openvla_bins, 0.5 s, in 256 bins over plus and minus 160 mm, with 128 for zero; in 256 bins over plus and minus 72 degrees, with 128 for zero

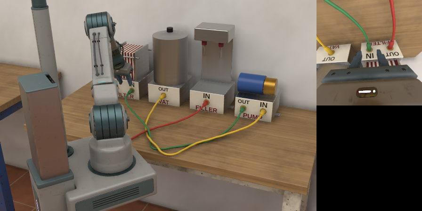R -160 -113 2075, 22 63 75, -91 -16 39, 44. Base. Camera 898, -3 -90 -43

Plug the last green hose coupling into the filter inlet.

109 104 74 128 128 128 102 128 128 128
